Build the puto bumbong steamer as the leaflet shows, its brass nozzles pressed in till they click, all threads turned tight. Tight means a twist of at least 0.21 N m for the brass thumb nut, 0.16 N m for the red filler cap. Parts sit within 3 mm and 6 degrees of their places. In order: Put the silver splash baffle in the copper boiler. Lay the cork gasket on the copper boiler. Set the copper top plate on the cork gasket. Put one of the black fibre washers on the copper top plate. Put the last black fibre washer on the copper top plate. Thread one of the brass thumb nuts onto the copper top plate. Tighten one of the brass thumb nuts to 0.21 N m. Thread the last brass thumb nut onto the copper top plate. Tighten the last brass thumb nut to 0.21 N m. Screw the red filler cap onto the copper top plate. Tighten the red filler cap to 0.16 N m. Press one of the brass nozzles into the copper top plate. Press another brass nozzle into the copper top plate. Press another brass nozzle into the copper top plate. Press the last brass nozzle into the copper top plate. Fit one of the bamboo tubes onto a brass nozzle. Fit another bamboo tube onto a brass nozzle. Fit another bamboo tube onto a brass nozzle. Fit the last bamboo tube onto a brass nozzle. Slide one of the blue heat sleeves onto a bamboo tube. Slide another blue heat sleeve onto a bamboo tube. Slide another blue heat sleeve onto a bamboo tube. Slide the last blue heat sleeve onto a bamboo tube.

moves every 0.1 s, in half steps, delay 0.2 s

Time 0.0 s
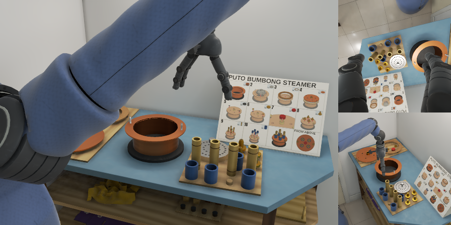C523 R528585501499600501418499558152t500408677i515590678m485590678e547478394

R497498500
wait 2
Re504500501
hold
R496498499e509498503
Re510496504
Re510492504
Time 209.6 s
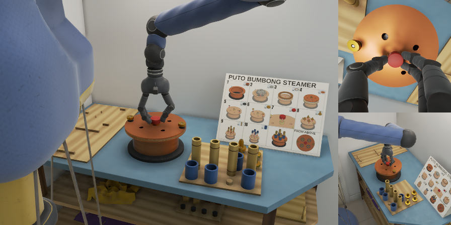C523 R488636556500600499401500511031t500473675i515526677m485527677e575508512

R502496507501558499500t500521493i500491497m500478493
R504496510501522499500i500490496m500479494
hold
hold
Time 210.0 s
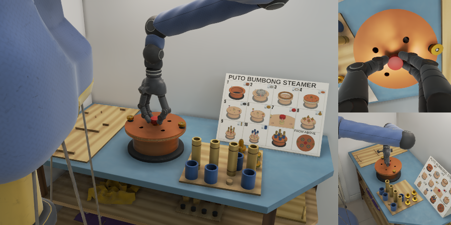C523 R487636554500600499423501564028t500474675i515519676m485530678e575510511

Rt500511496i500495498m500489497
R506494511t500499500i500499500m500499500
R506492511t500498500i500502500m500501500
R506488511t500498500i500503500m500502500
R506478506t500498500i500502499m500504500
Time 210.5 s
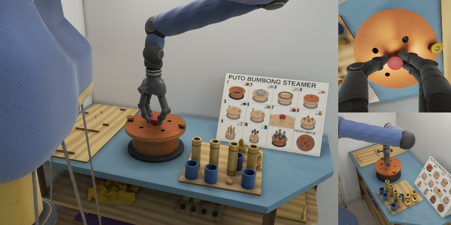C523 R487636554500600499424501565031t500472676i515520677m485531678e576511511

R503466503t500496500i500507500m500504500
R501464499t500495501i500508500m500501500
R506468494t500497501
R525474488500498500500
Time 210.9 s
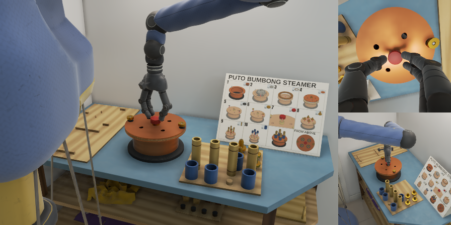C523 R488631556500600500425500566040t500468676i515527677m485534678e576508511

R549478483500494500500t500499500
R580486474500492500500e553476424
R604492466500490500500
R617498462500488500500
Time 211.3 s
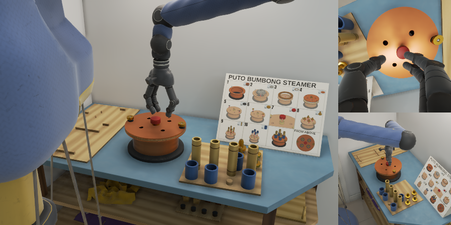C523 R496626553500600500423500564046t500465677i515533678m485534678e581505504

R618504460500488500500
R618510460499488499500e547484393
R615514463499488499500e539486399
R615520463500488500500e532490400
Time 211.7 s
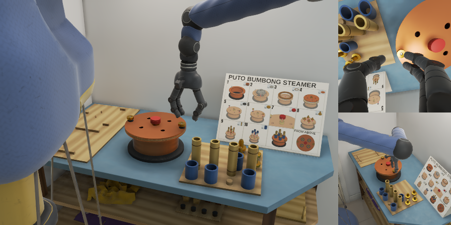C523 R522627545500600500418500557046t500465677i515533678m485534678e594501481

R615524463501488499500e526490406
R614530462501490499500
R609538464501490499500
R591542471501490499500
